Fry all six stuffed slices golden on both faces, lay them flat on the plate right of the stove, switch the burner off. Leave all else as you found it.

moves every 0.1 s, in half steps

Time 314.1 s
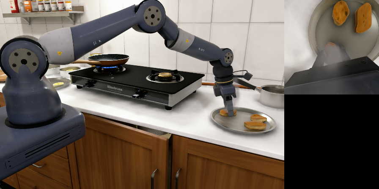C519 R591596457524597498489500401046e506499430

R496488500
R493476501500500500528
R478462507500496500500
R461452513500492500500
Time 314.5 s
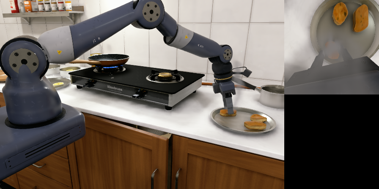C519 R589591458524597498490500400057e504495430

R437446525500488500500
R417444533499484502500
R402446539499480502500
R394452541501478503500
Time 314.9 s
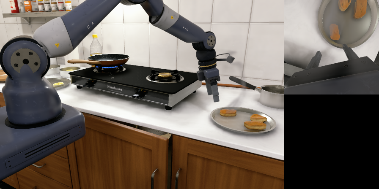C519 R572580465524597500502500400074e493476432

R389452543501478503500
R388452544499478502500
R390454545499478502500
R391454544501478503500
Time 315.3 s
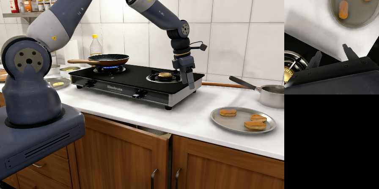C519 R548569475523597504519500402074e478461434

R389458543500478504500
R388464544498478504500
R384470547499476502500
R384474547501476503500
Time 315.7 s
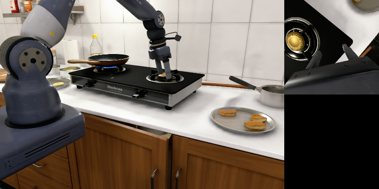C519 R523561485520598507536499407074e463451434

R387478546501476503500
R384480547499476502500
R384480547499476502500
R387480546501476503500
